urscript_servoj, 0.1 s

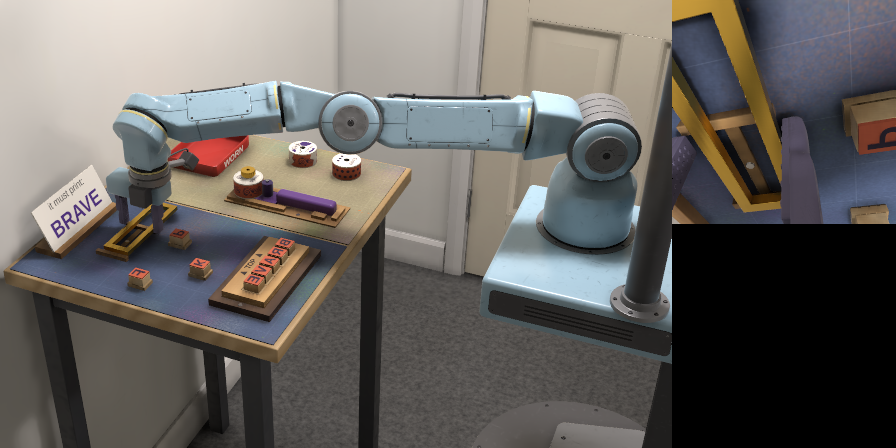R joints -21 81 27 16 -58 101 -92, 733 295 24, 1 0 -100, -100 2 -1, 57. Torso joints 493. Base. Camera -117 1535 991, 32 -77 -55, -92 -39 0
servoj([-0.3584, 1.4172, 0.4629, 0.2783, -1.0075, 1.7645, -1.6115])
rq_move(54)
set_torso([0.493])
set_base([0.000, 0.000, 0.0000])

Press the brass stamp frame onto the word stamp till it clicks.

servoj([-0.3589, 1.4187, 0.4627, 0.2751, -1.0075, 1.7648, -1.6119])
set_base([0.000, 0.000, 0.0001])
